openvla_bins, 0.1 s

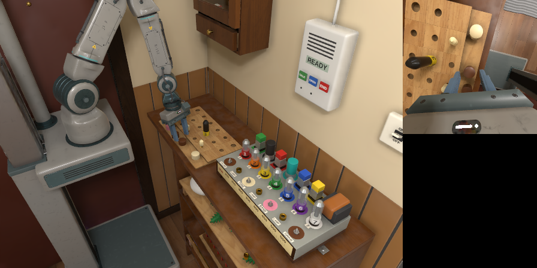R -81 3 1202, 20 85 48, -69 47 -55, 45. Base. Camera 776, -5 -79 -61

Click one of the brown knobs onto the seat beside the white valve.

128 131 131 128 128 128 105 128 128 128
